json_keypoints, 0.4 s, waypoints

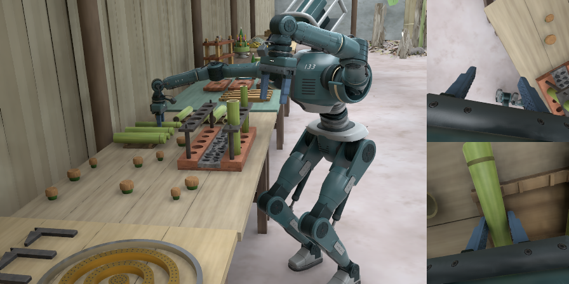R 483 -625 766, 0 0 -100, 70 71 0, 35. L 585 378 1075, 18 -1 -98, 3 -100 2, 77. Base. Camera 1429 1380 1350, -51 -81 -30, -84 54 -5
{"right": {"points": [483.2, -625.1, 885.9, 464.1, -644.4, 765.8, 502.7, -605.2, 766.0]}, "left": {"points": [563.9, 380.3, 1192.6, 586.2, 330.2, 1075.5, 583.7, 426.7, 1073.6]}, "base": [0.0, 0.0, 0.000]}

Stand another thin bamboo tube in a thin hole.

{"right": {"points": [483.3, -625.0, 888.2, 476.5, -631.8, 768.2, 490.5, -617.6, 768.2]}, "left": {"points": [563.8, 380.5, 1192.8, 586.2, 330.5, 1075.7, 583.7, 427.0, 1073.8]}, "base": [0.1, 0.2, 0.000]}
